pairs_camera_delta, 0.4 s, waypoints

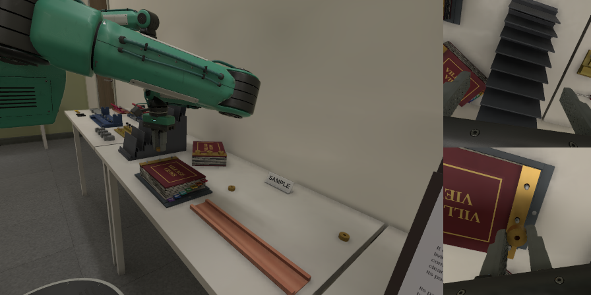R -231 -2 873, -5 95 31, -89 -19 41, 23. L -312 -318 1017, -6 95 31, -71 -26 66, 110. Base. Camera 395, 6 -95 -31

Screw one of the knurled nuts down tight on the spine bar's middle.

R: position x=-2 y=+28 z=+8 rotation rx=-0.1 ry=-0.5 rz=-0.1 grip=-23 | L: rotation rx=+0.0 ry=+0.0 rz=+0.1 | base forward=+0 left=+0 turn_left=+0.0
